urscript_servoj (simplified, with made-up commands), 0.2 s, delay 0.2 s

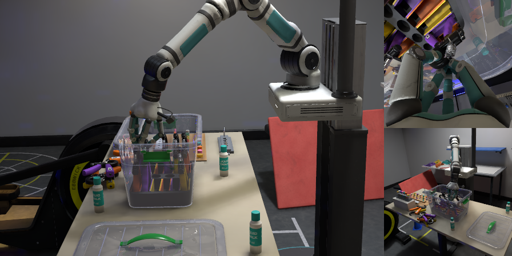R joints -33 40 86 -18 42 45, 645 323 202, 30 -6 -95, 95 1 30, 19, tips 0 -34 146, 7 -4 147, 8 8 148, -4 7 151, -5 -5 150. Torso joints 691. Base. Camera 452 2100 718, 1 -97 -26, -100 0 -3
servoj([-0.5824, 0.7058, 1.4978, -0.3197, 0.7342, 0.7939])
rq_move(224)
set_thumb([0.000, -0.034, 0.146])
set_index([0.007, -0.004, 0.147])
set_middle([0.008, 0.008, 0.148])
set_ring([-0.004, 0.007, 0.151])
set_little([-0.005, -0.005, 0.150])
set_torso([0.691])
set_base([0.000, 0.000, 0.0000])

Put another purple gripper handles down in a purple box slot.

servoj([-0.5824, 0.7185, 1.5022, -0.3242, 0.7166, 0.7979])
rq_move(250)
set_thumb([0.000, -0.031, 0.145])
set_index([0.000, 0.000, 0.143])
set_middle([0.002, 0.002, 0.144])
set_ring([0.001, -0.002, 0.145])
set_little([0.003, 0.001, 0.146])
